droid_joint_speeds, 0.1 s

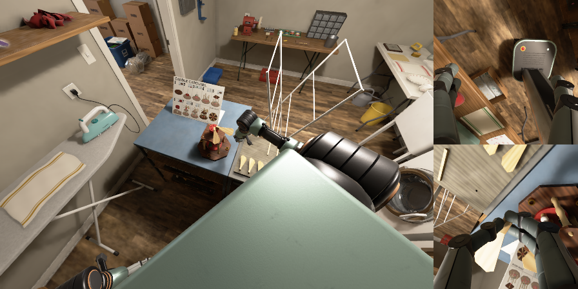R joints -9 42 105 25 -83 -64, 428 -476 1010, 21 -24 -95, 28 94 -18, 1, tips 0 -11 145, 12 6 146, -12 9 147. L joints -35 5 138 2 -103 92, 225 255 1012, 1 4 -100, -3 -100 -4, 126, tips 0 75 145, 12 -74 147, -12 -74 147. Torso joints 934. Base. Camera 108 -46 1685, 45 -35 -82, -61 -79 0

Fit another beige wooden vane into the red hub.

[0.57, 0.04, -0.12, 0.04, -0.51, 0.46, 1.00, 0.000, 0.000, 0.000, 0.000, 0.000, 0.000, 0.000, 0.000, 0.000, 0.00, 0.00, 0.00, 0.00, 0.00, 0.00, 0.00, 0.000, 0.000, 0.000, 0.000, 0.000, 0.000, 0.000, 0.000, 0.000, 0.000, 0.000, 0.000, 0.00]
